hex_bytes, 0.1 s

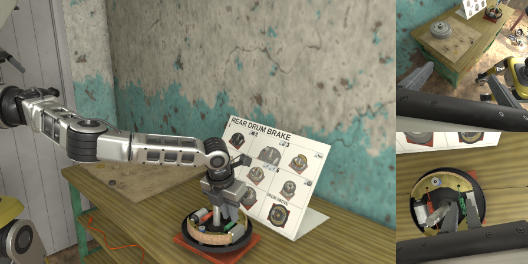R 75 529 826, 20 95 23, 76 0 -65, 17. L -728 242 1389, 74 64 -20, -33 9 -94, 110. Base. Camera 631, -1 34 94, 100 2 0

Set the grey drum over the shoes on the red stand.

86D7CD70C803829802D92800800800800800800000800800800
